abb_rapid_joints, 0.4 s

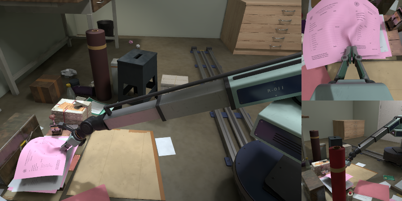R joints -38 65 234 234 16 -21 160, 824 641 178, 49 51 -70, 72 -69 0, 2. Torso joints 234. Base. Camera 7 774 958, 62 -55 -56, -65 -76 2
MoveAbsJ [-38.4,65.4,234.3,234.3,16.0,-21.1,159.5], vmax, fine, tool0;
g_MoveTo 1.5;
Set_torso [234.1];
Set_base [0.0,0.0,0.0];

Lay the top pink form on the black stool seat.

MoveAbsJ [-38.4,65.8,232.6,232.7,15.8,-21.4,159.8], vmax, fine, tool0;
g_MoveTo 0.0;
Set_base [0.2,-0.2,0.0];
